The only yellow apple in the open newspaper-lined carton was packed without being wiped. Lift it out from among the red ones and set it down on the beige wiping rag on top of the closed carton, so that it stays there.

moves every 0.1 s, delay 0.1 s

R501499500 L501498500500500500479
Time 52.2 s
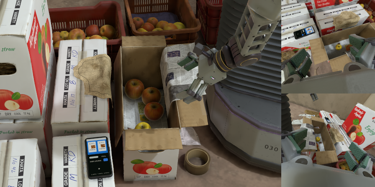C542 R537726660463535414407486534112e659706701 L534733519432570522508478597112e575603461

L498502503500498499500
L494508507499494497500
L490515510499491494500
L488519512499489493500
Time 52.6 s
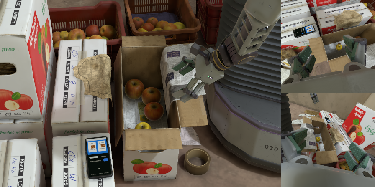C542 R538726660463535414407486534112e659706701 L532736521434573517501478598091e575606460

L487521514499488493500
L488520514499489493500
L489520513499489493500
L489520512498490494500
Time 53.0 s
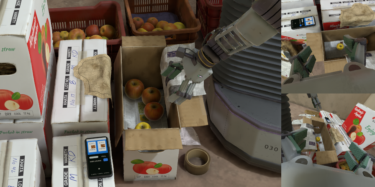C542 R537726660463535414407486534112e659706701 L526746527440580505482481597091e575624456

L489521512499490494500
L489521512499491494500
L488522513499491495500e504550509
L488525513499490494500e497548516
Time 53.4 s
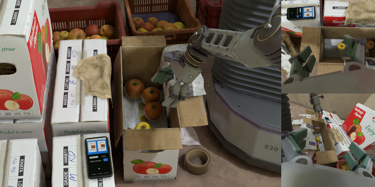C542 R538726660463535414407486534112e659706701 L521756532448585495467485593091e580648456

L486529515499489493500e495552522
L487533516499488493500e496553526
L487536515499487493500e496552532
L486538515499487492500
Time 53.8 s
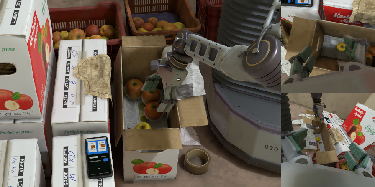C542 R537726660463535414407486534112e659706701 L515770539459590485450492586091e579671464

L487542514499486491500
L489545512498485491500
L492546510498485492500
L495545508499486493500
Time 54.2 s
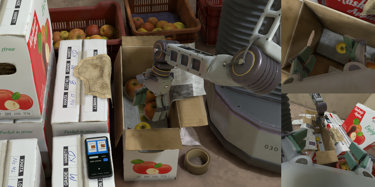C542 R537726660463535414407486534112e659706701 L510790545477594475432502573091e576690482

L498539505499489494500e498524538
L500532503499492495500e501519532
L501520501500495498500
L500507500
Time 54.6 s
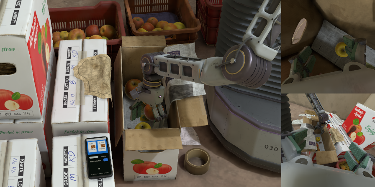C542 R538726660463535414407486534112e659706701 L509807547490595471422511561091e575701499

hold
hold
hold
hold
hold
